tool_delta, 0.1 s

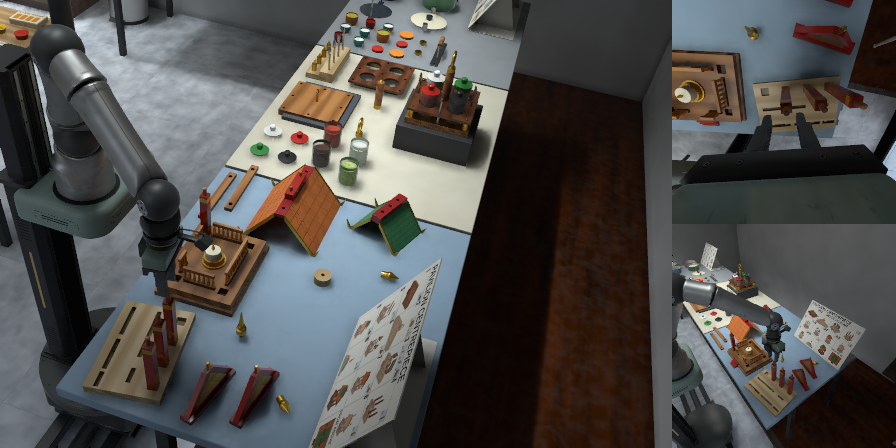R -245 1075 996, 0 100 1, -16 1 -99, 34. Base. Camera 2149, 6 66 75, 100 -10 0

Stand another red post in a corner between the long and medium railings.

R502504511500500499500 B500500500
